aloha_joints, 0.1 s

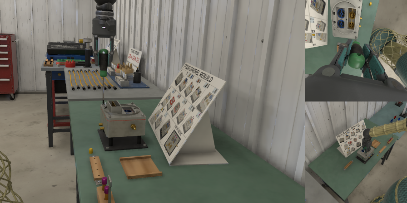R joints 154 -4 41 105 -18 -54 119, 592 139 276, -1 -1 -100, -93 -36 1, 31. Torso joints 587. Base. Camera 1010 -857 413, -21 94 -26, 97 24 6
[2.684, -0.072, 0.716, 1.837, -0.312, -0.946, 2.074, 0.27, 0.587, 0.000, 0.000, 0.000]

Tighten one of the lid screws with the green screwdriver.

[2.605, 0.019, 0.812, 1.845, -0.478, -0.989, 1.717, 0.00, 0.587, 0.000, 0.000, 0.000]
